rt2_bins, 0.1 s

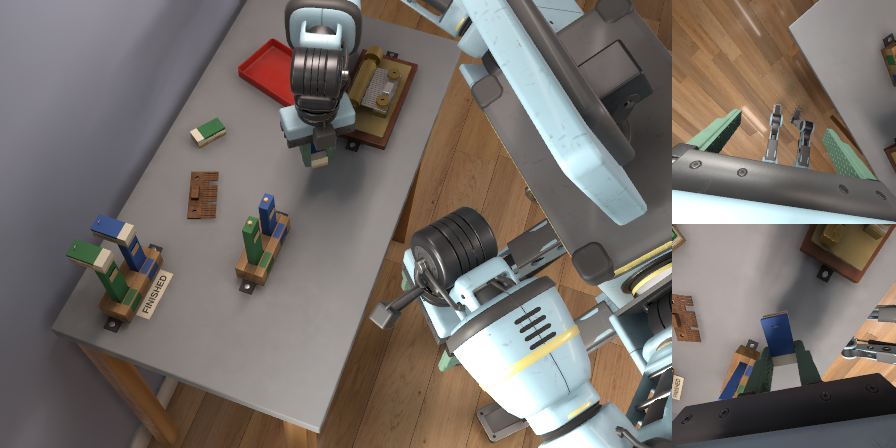R 431 -250 120, 0 0 -100, -100 3 0, 29. L 413 128 238, 0 0 -100, 0 -100 0, 110. Base. Camera 670 418 1127, -19 -46 -87, -94 35 2

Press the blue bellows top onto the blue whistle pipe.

0 134 132 134 128 128 143 255 128 128 128 128 128 128 0 128 128 128
